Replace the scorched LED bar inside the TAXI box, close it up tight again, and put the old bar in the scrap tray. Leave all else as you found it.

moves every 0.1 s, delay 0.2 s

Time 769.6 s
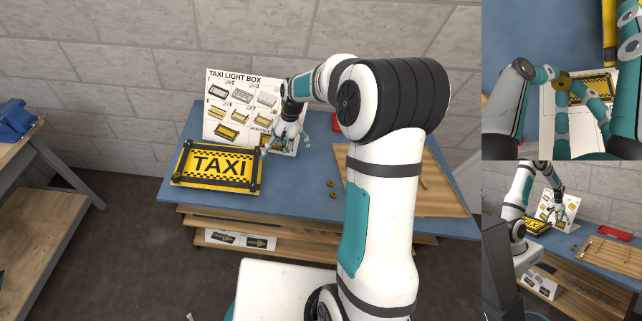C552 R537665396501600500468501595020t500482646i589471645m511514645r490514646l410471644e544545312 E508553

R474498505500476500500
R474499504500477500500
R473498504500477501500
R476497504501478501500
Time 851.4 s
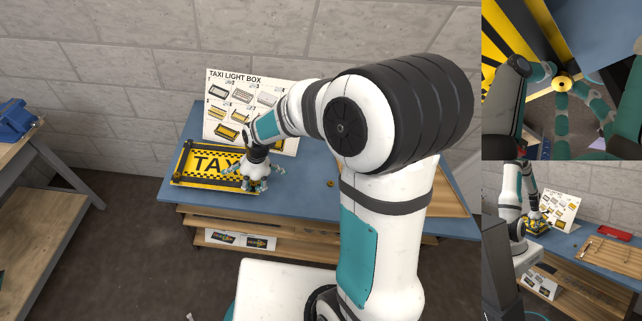C552 R511674361500600500509500400030t500477646i612464629m513519647r486519646l392464634e535536296 E508553

hold
Rl495499495
R500499499500501500500t500504500m498497500r502497500
Rt500505500m497496500r503496500
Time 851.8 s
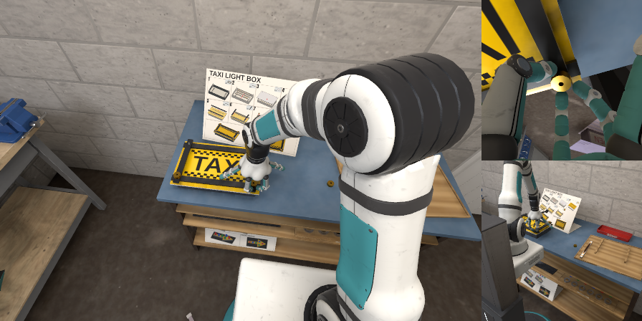C552 R511674361500600500514500401030t500477646i612464629m513519647r486519646l392464633e535536296 E508553

R501499499500502500500t500505500m497496500
R501499499500503500500t500501500m498496500r503496500
R501499499500508500500t500505497i499500501m498496497r502497498l497499497
R501500499500514500500t500510494i494502505m495493495r504494495l499500500
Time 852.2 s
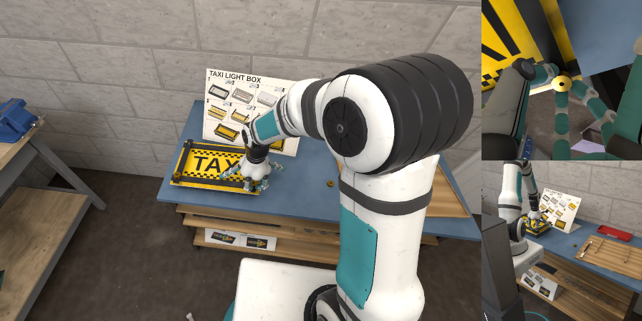C552 R511674361500600500511500401023t500480647i612464629m511516647r489516647l392465633e535536296 E508553

R501500499500526500500t500514492m493491493r506491493l503501502
R501499499500540500500i494502505l505502504
R501499499500549501500t500513493i494502505m493490494r506490495l506502505
R501498499500552501500i494502505l506502504
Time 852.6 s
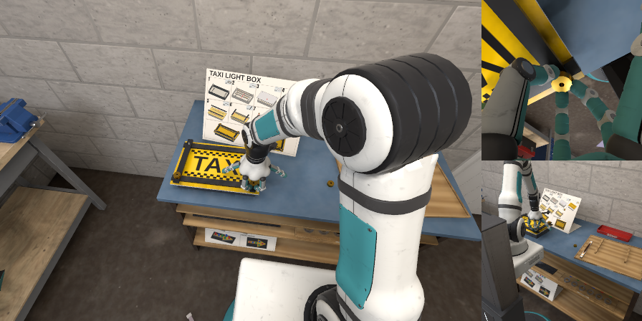C552 R511674361500600500473500404020t500482646i607466634m511515646r490515645l394466635e535536296 E508553

R501498499500553500500i494502504l506502504
R501499499500552500500i493502504r506490494
R501499499500552500500t500513493i494502504l506502503
R501499499500552500500i493502504m492490494l506502503
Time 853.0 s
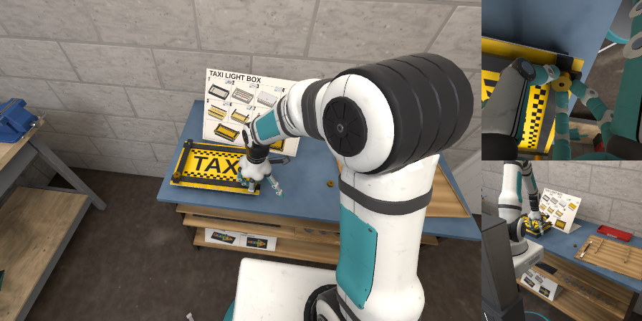C552 R511674361499600500414500450020t500482646i599468640m511515646r490515646l401468640e535536296 E508553

R501499499500552500500i494502503l506502503
R501499499500553500500i496501502l506502503
R501499499500553501500i497501501
R501499499500552501500
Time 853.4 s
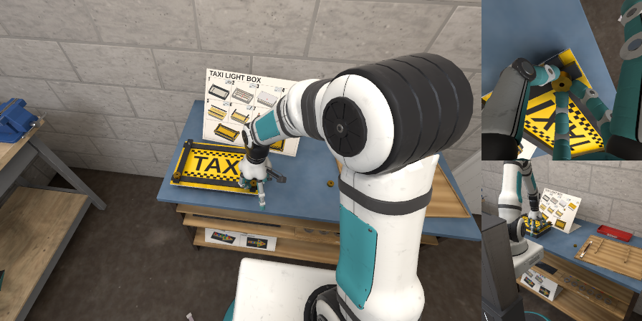C552 R511674361500600501403500525020t500482646i592470644m511515646r490515646l408470644e535536296 E508553

R501499499499552500500i498501501
R501499499499552500500
R501499499500552500500
R501499499500553500500
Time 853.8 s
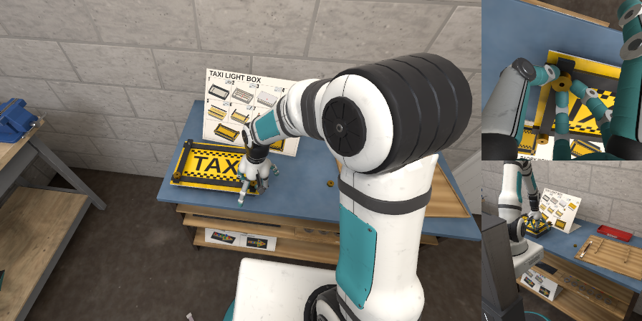C552 R511674361500600500448500585020t500482646i590471645m511515646r490515646l411471645e535536296 E508553

R501499499500553501500
R501499499500552501500
R501499499500552500500
R501499499500552500500
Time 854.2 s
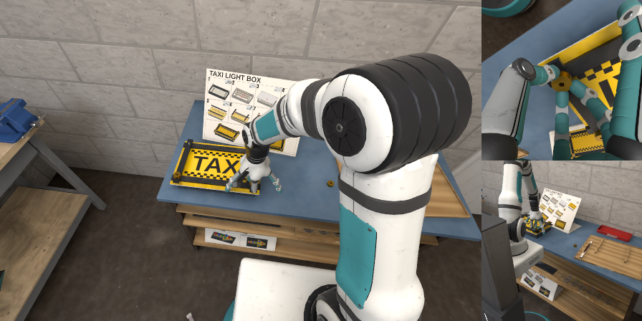C552 R511674361499600500523500597020t500482646i590471645m511515646r490515646l411471645e535536296 E508553

R501499499500552500500
R501499499500552500500
R501499499500553500500
R501499499500553501500
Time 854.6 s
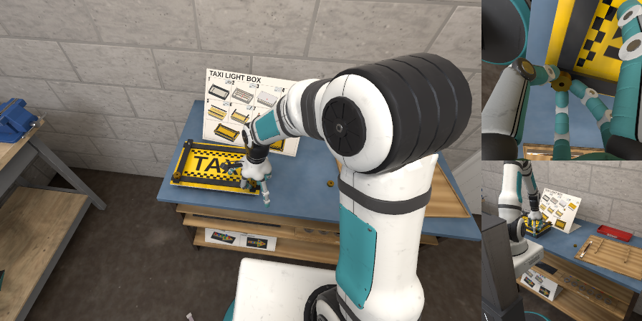C552 R511674361500600500584500554020t500482646i590471645m510515646r490515646l411471645e535536296 E508553

R501499499500552501500
R501499499500552500500
R501499499500552500500
R500499499500552500500
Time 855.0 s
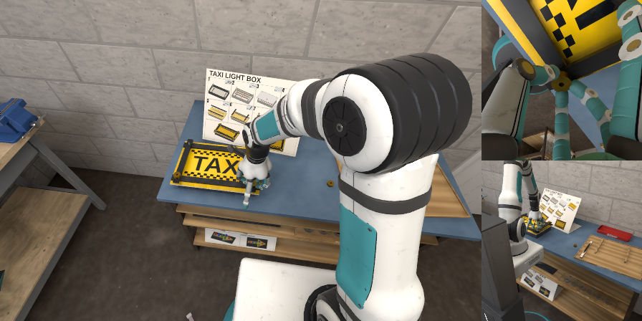C552 R511674361500600500598500480020t500482646i590471645m510515646r490515646l411471645e535536296 E508553

R501499499500553500500
R501499499500546500500
R501499499500527500500
hold
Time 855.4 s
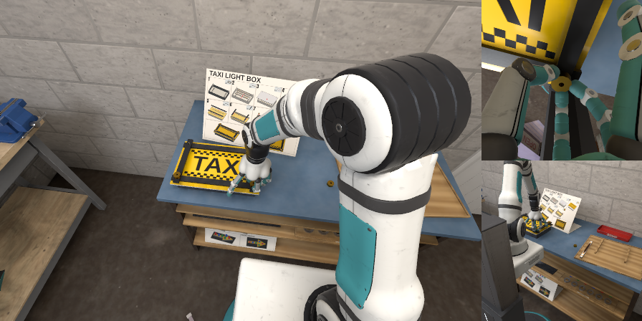C552 R511674361500600500558500419020t500482646i590471645m510515646r489515646l411471645e535536296 E508553

hold
R501498499500498500500t500512494m494491494r505491495
R501498499500492500500t500505498m497496498r502496498
R500498499501475500500t500500499m500500501r500501500
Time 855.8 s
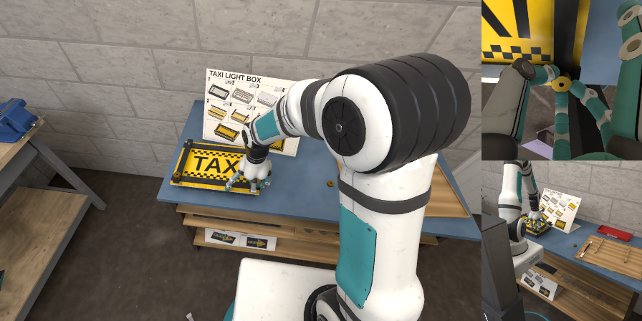C552 R511674361500600500552500415020t500482646i590471645m510515646r489515646l411471645e535536296 E508553

R500498499501457500500t500500499m501500500
R501498499500448500500t500499499m501500499
R501499499500447500500t500499500m501500499r500501500
R501499499500447500500t500499500m501501499r499502499
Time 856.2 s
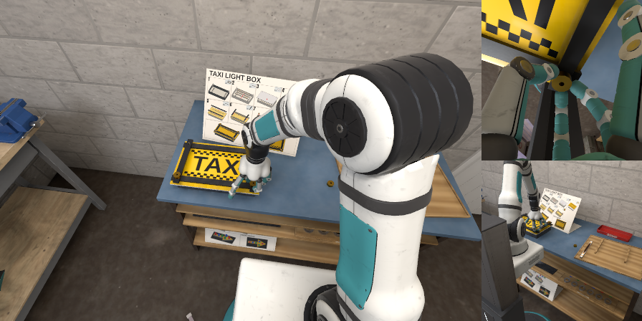C552 R511674361500600500589500454024t500480646i590471645m511517647r488516646l411471645e535536296 E508553

R501499499500446500500t500498500m502501500
R501499499500446500500m501501500r499501500
R501499498500446500500i504499498m501501500l496499498
R501499498500446500500i513496493m501501500r499501501l487496493
